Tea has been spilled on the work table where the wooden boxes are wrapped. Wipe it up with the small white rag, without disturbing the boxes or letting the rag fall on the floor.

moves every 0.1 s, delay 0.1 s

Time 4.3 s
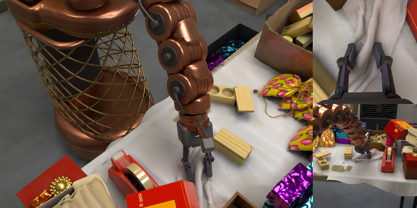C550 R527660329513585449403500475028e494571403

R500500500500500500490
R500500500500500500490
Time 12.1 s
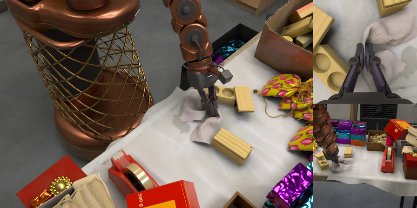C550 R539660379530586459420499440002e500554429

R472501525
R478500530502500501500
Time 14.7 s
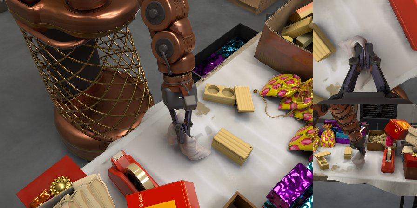C550 R518646345513586451403500475002e483551412

hold
hold
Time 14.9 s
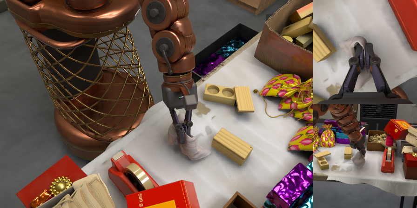C550 R518645345513586451403500475002e483551412

hold
hold
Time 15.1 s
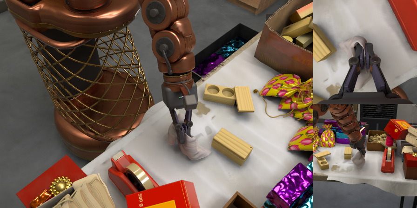C550 R518645345513586451403500475002e483551412

hold
hold
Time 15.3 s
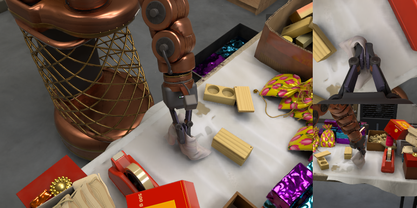C550 R518645345513586451403500475002e483551412

hold
hold
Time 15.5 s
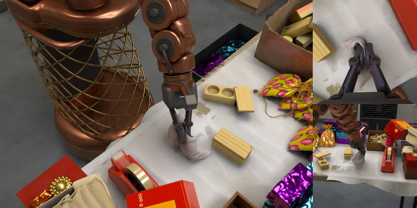C550 R518645345513586451403500475002e483551412

hold
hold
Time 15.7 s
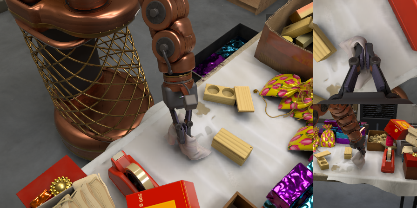C550 R518645345513586451403500475002e483551412

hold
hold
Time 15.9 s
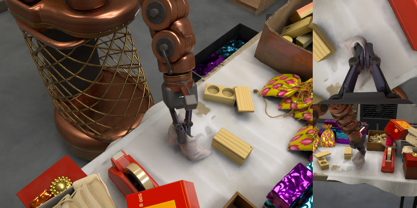C550 R518645345513586451403500475002e483551412

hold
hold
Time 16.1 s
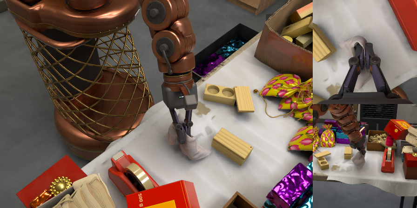C550 R518645345513586451403500475002e483551412

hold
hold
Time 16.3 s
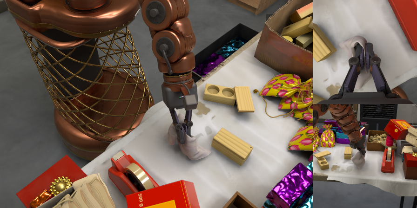C550 R518645345513586451403500475002e483551412

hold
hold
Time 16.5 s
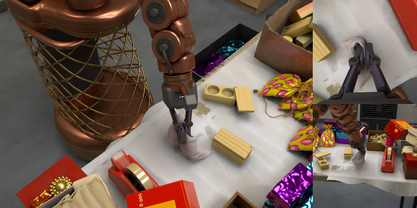C550 R518645345513586451403500475002e483551412

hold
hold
